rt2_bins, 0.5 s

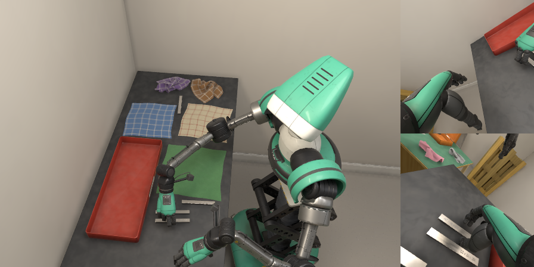R 560 79 884, 0 0 -100, 10 99 0, 33, tips 14 23 125, 24 71 126, 6 71 126, -10 40 66, -21 39 59. L 497 329 1034, 0 0 -100, -100 0 0, 96, tips 15 12 123, 21 -106 124, 4 -106 125, -13 -107 122, -28 -104 102. Base. Camera 551 836 2229, -10 -67 -74, -99 15 0

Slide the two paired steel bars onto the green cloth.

0 128 123 130 128 127 124 142 128 126 128 128 129 128 128 129 128 128 128 128 128 128 128 128 128 128 128 128 128 0 128 128 128 128 128 128 128 128 128 128 128 128 128 128 128 128 128 128
